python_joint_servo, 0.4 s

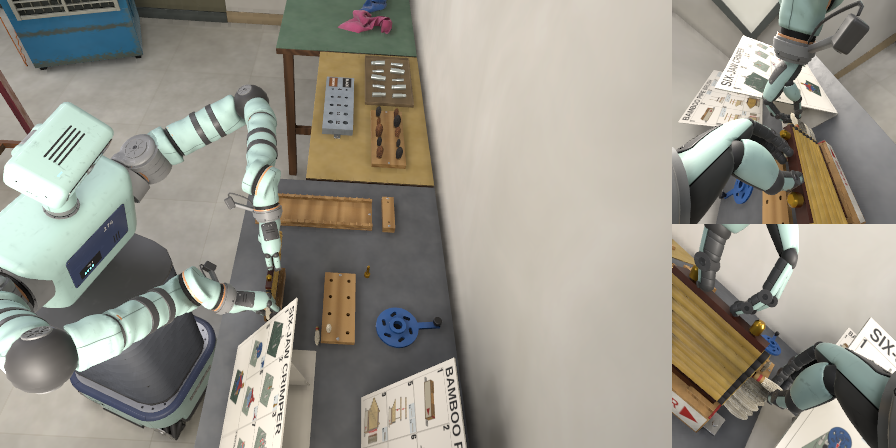R joints 133 45 -111 115 59 -54 123, 553 31 126, 22 19 -96, 91 33 27, 6, tips 12 29 105, 19 47 105, 4 48 105. L joints 110 77 -77 115 118 -67 34, 511 134 172, -4 4 -100, -64 76 6, 21, tips 13 -23 105, 18 -56 105, 4 -56 105. Torso joints 138. Base. Camera 837 -374 1063, -20 59 -78, 93 37 5
right.servo_j([2.319, 0.793, -1.932, 1.999, 1.035, -0.947, 2.149])
right.gripper.move(0.006)
right.move_thumb(0.012, 0.029, 0.105)
right.move_index(0.019, 0.047, 0.105)
right.move_middle(0.004, 0.048, 0.105)
left.servo_j([1.923, 1.346, -1.344, 2.014, 2.061, -1.171, 0.588])
left.gripper.move(0.021)
left.move_thumb(0.013, -0.023, 0.105)
left.move_index(0.018, -0.056, 0.105)
left.move_middle(0.004, -0.056, 0.105)
torso.move(0.138)
base.move(0.000, 0.000, 0.000)

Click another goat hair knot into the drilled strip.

right.servo_j([2.329, 0.776, -1.934, 1.993, 1.049, -0.966, 2.168])
right.gripper.move(0.000)
right.move_thumb(0.015, 0.043, 0.100)
right.move_index(0.017, 0.038, 0.102)
right.move_middle(0.004, 0.043, 0.103)
left.servo_j([1.919, 1.337, -1.353, 2.013, 2.052, -1.174, 0.592])
left.gripper.move(0.027)
left.move_index(0.019, -0.069, 0.107)
